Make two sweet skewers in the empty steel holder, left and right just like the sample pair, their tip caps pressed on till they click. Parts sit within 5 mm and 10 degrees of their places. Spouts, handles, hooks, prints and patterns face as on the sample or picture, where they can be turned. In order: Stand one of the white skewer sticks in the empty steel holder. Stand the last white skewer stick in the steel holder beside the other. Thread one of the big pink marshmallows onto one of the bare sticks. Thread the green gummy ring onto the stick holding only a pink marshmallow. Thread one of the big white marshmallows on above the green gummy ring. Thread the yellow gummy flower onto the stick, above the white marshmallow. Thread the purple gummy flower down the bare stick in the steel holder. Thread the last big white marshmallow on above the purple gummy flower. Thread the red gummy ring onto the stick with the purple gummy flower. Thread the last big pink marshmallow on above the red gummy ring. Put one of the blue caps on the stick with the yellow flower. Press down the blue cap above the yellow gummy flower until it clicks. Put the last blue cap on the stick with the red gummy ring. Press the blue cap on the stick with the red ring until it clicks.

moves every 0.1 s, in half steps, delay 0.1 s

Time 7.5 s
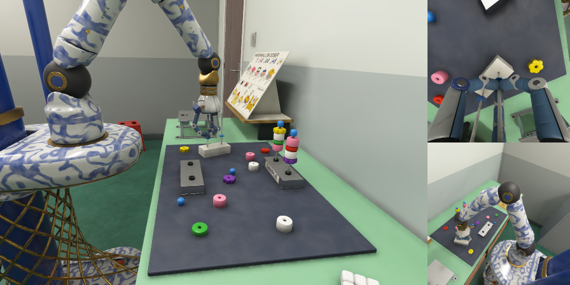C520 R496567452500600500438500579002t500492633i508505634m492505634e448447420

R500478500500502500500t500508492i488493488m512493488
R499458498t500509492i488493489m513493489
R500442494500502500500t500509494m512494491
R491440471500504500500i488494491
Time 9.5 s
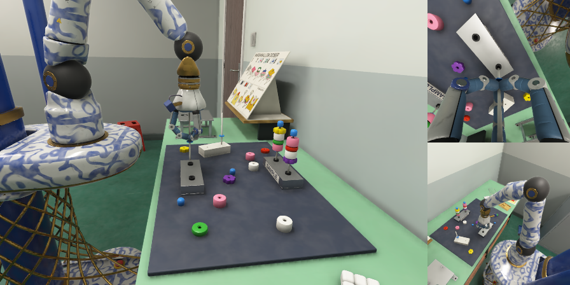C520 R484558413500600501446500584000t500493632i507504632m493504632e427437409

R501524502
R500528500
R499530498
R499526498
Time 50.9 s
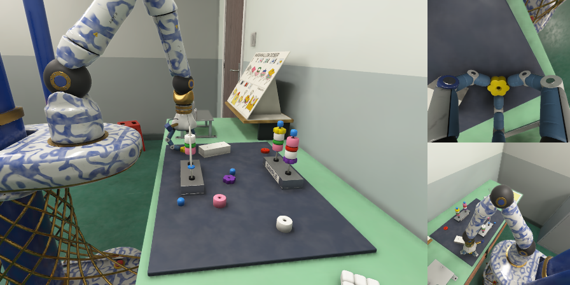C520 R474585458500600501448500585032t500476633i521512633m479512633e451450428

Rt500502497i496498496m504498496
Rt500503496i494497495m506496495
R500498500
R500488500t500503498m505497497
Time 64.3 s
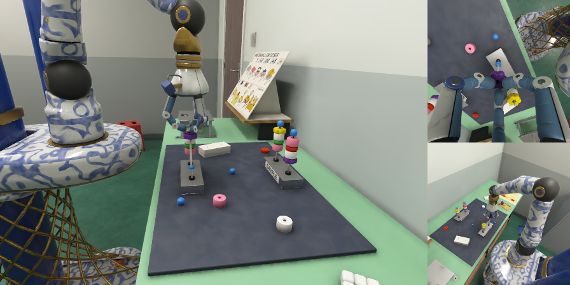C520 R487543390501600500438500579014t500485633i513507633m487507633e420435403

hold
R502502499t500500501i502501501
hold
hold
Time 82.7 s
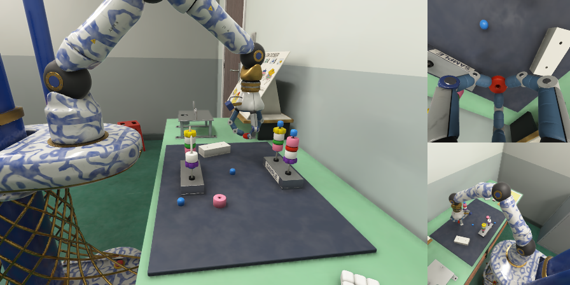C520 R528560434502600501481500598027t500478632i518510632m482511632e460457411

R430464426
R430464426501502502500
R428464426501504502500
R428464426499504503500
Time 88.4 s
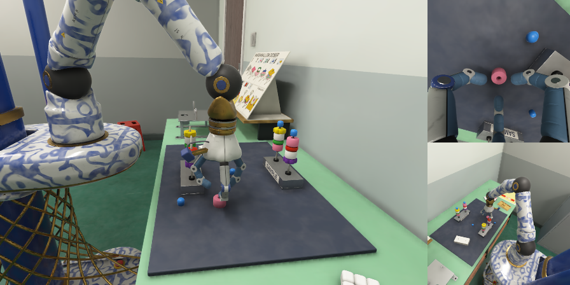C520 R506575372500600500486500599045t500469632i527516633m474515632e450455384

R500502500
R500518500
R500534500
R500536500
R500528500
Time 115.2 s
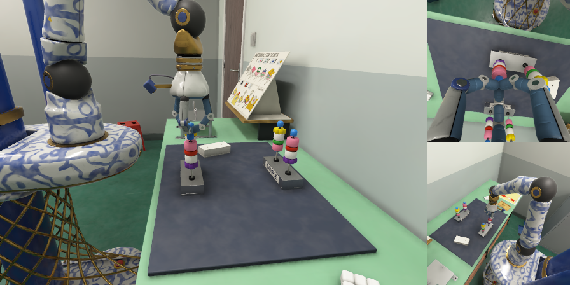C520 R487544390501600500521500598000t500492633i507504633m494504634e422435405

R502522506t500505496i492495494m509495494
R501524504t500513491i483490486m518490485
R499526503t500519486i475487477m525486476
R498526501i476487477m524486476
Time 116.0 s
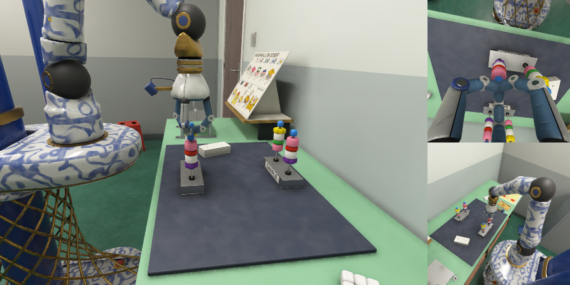C520 R487546391501600500521500598000t500494630i506503630m495503631e423436405

R501492502t500489502i507504500m492504500
Rt500484503i513508501m486508501
R501504502m487508502
R500514500t500493501i508505502
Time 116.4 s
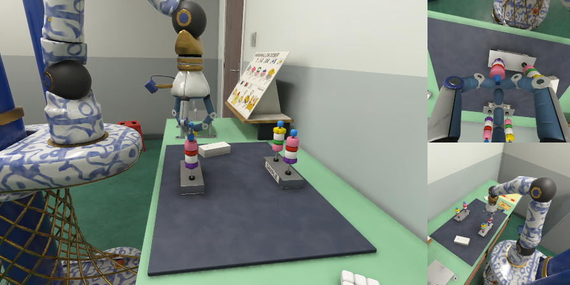C520 R488545391501600500521500598017t500482633i514507631m487507631e422436405

R500512500
hold
hold
hold
R498502494t500504500i498499500m502499500
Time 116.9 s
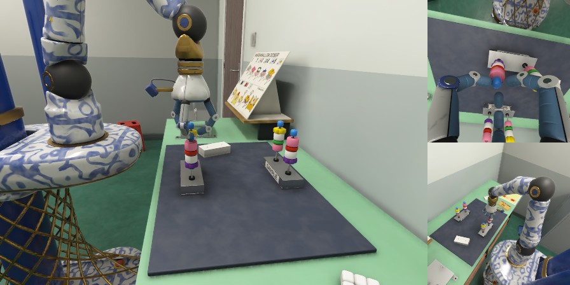C520 R488547391501600500521500598027t500478633i519510632m481511633e423436405

R497504490t500506500i496498500m504498500
Rt500506500
R499502498t500504500i496498500m504497500
Rt500504500i496498500m504497500
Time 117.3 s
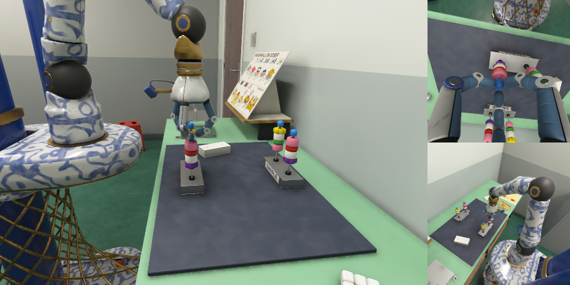C520 R487547390501600500521500598019t500484633i515509632m484509633e423436404

Rt500504500i496498500m504497500
Rt500499500i500500501m505498500
Rt500501498i498499498m503499498
R501500504t500503497i495497496m505498496
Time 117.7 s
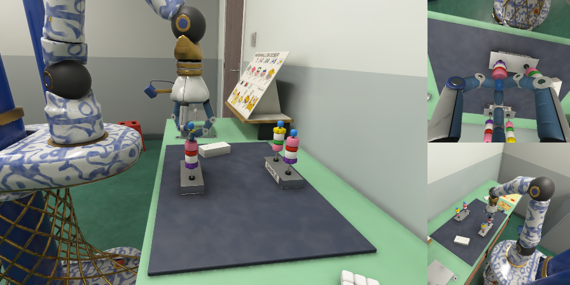C520 R487547390501600500521500598014t500485633i514508633m487507634e423436404

R502498508m504498496
R501492508i496498497m503498497
R501490508t500502499
R501492504
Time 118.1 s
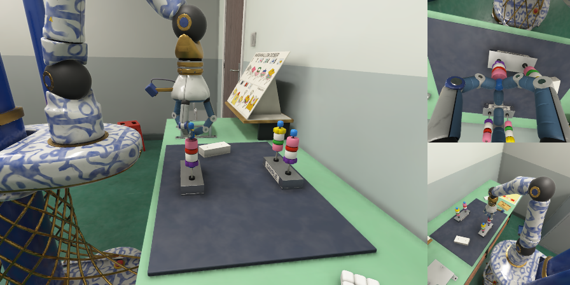C520 R487546391501600500521500598013t500486632i513507632m488507632e423436405

hold
hold
hold
R500508500t500501500i498499499m502499499
R500514500t500500499i499500500m501500500
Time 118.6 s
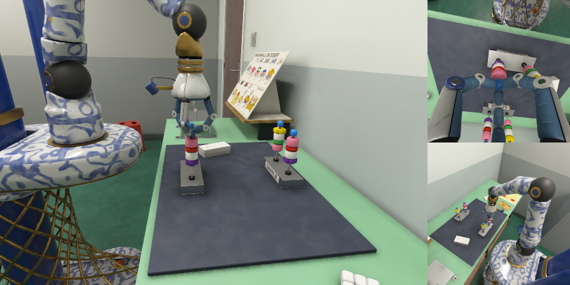C520 R488546391501600500521500598013t500486632i513508632m487507632e423436405

R500510500t500499500i501501500m499501500
R500500500t500498500i502501500m498501500
R500488500t500497500i502501500m498501500
R498472501t500497500i503501500m497502500
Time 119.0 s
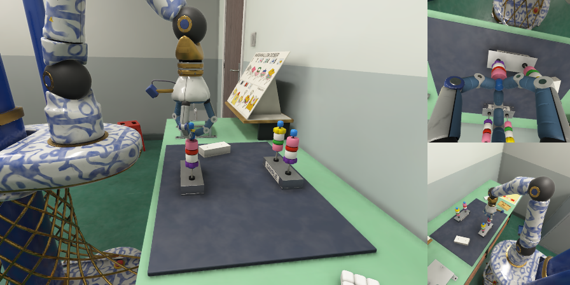C520 R488547391501600500521500598015t500485632i514508632m486507632e424436405

R489452504t500491500i507504500m493504500
R477438507t500487500i512507500m488507500
R459432511t500488501m489507500
R444434516
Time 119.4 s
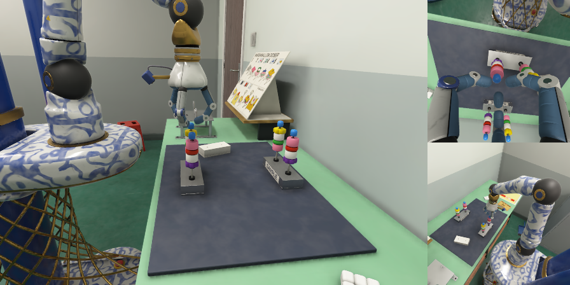C520 R485538392501600500521500598031t500476632i521512632m480511632e417434409

R443440518
R450448516
R468462510
R481472506
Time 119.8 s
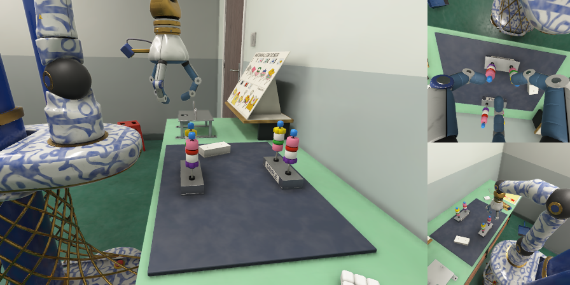C520 R474525395502600500521500598047t500469633i527516632m473516632e401432418

R492486502
hold
hold
hold
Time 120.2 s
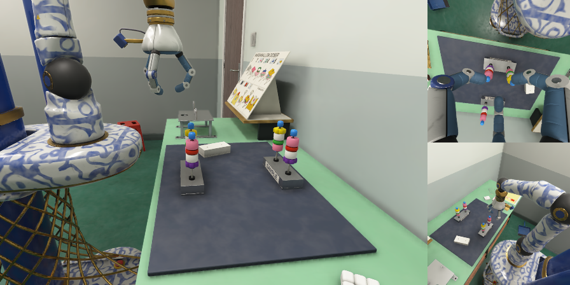C520 R471521396501600500521500598047t500469633i527516632m472516632e397432420

hold
hold
hold
hold
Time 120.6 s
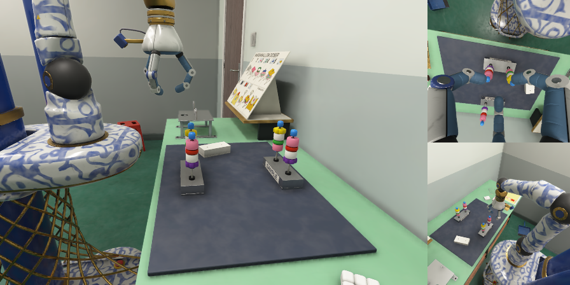C520 R471521396501600500521500598047t500469633i527516632m472516632e398432420

hold
hold
hold
hold
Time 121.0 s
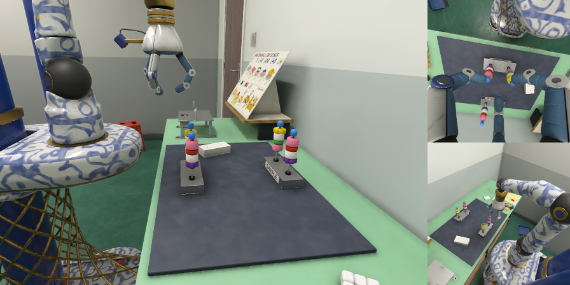C520 R471521396501600500521500598047t500469633i527516632m472516632e398432420

done
